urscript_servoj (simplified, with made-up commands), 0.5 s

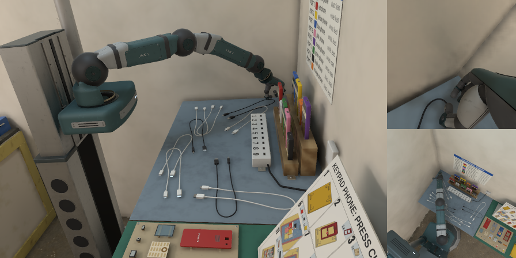R joints -33 80 41 20 16, 708 445 14, -6 16 -98, 94 34 0, 7, tips 18 31 106, 18 63 107, 6 43 74. Torso joints 682. Base. Camera 521 -946 606, -13 88 -46, 99 9 -11
servoj([-0.5710, 1.3937, 0.7236, 0.3564, 0.2853])
rq_move(237)
set_thumb([0.018, 0.031, 0.106])
set_index([0.018, 0.063, 0.107])
set_middle([0.006, 0.043, 0.074])
set_torso([0.682])
set_base([0.000, 0.000, 0.0000])

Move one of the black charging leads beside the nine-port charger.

servoj([-0.5728, 1.4902, 0.6082, 0.3711, 0.2880])
rq_move(240)
set_thumb([0.018, 0.032, 0.106])
set_index([0.018, 0.062, 0.107])
set_middle([0.006, 0.043, 0.075])
set_base([0.000, 0.000, -0.0004])
